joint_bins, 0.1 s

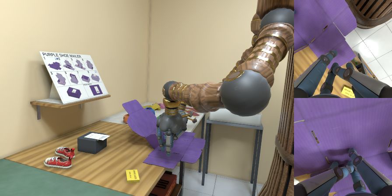R joints 56 47 -110 116 36 -82 33, 544 -73 29, 21 14 -97, 81 53 25, 0, tips 0 29 160, 32 6 190, -1 37 190, -38 2 187. L joints 80 65 -116 128 60 -74 60, 461 242 90, 4 -24 -97, -99 -11 -2, 0, tips 0 -28 160, 32 -6 189, -1 -35 190, -32 -3 189. Torso joints 402. Base. Camera 206 1184 471, 37 -91 -16, -92 -38 3

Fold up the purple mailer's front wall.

128 128 128 128 128 128 128 0 128 128 128 128 128 128 128 128 128 128 128 128 125 133 121 133 121 131 117 0 128 128 128 128 128 128 128 128 128 128 128 128 128 128 128 128
